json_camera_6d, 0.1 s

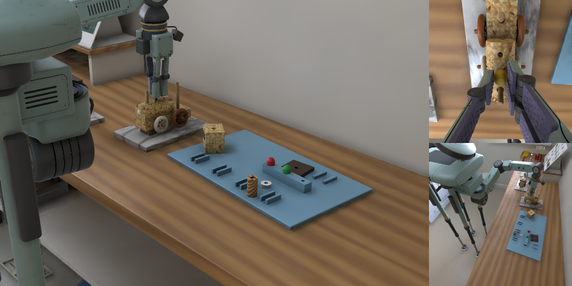R -148 -137 1543, -1 91 41, 68 30 -66, 16. Base. Camera 632, 1 -91 -41
{"arm": {"position": [-0.148, -0.137, 1.543], "rotation": [0.729, -0.275, 0.627, 0.684, 0.305, -0.662], "gripper": 0.016}, "base": [0.000, 0.000, 0.000]}

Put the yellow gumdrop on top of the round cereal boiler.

{"arm": {"position": [-0.148, -0.130, 1.546], "rotation": [0.729, -0.276, 0.627, 0.684, 0.305, -0.662], "gripper": 0.014}, "base": [0.000, 0.000, 0.000]}
